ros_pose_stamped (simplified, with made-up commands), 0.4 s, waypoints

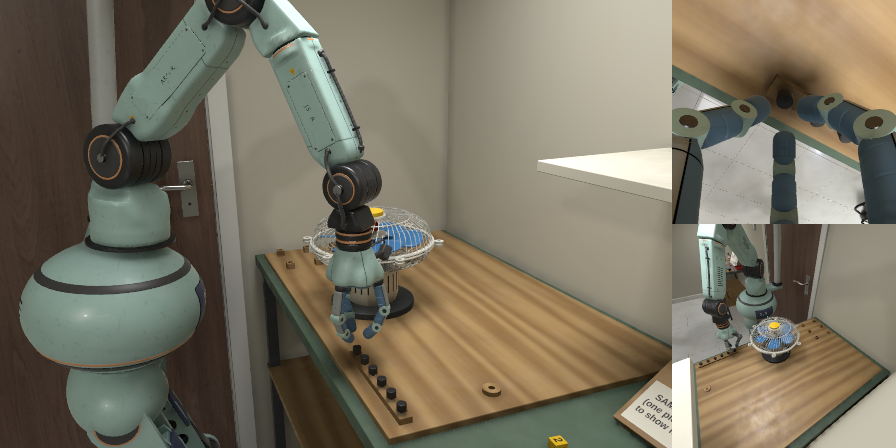R 319 -307 68, 0 0 -100, 4 -100 0, 23, tips 0 -20 147, 17 10 147, -17 10 147. Base. Camera 18 -1115 494, 31 91 -27, 94 -33 -3
pose: {position: {x: 0.3189, y: -0.3067, z: 0.0683}, orientation: {x: -1.000, y: -0.021, z: 0.001, w: 0.000}}
gripper: {position: 0.0229}
thumb: {thumb_x: 0.0000, thumb_y: -0.0198, thumb_z: 0.1467}
index: {index_x: 0.0166, index_y: 0.0096, index_z: 0.1467}
middle: {middle_x: -0.0166, middle_y: 0.0098, middle_z: 0.1468}
base: {forward: 0.0000, left: 0.0000, turn_left: 0.000}

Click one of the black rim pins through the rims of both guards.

pose: {position: {x: 0.3195, y: -0.3062, z: 0.0414}, orientation: {x: -1.000, y: -0.025, z: 0.001, w: 0.001}}
gripper: {position: 0.0227}
thumb: {thumb_x: 0.0000, thumb_y: -0.0200, thumb_z: 0.1459}
index: {index_x: 0.0166, index_y: 0.0102, index_z: 0.1470}
middle: {middle_x: -0.0166, middle_y: 0.0093, middle_z: 0.1471}
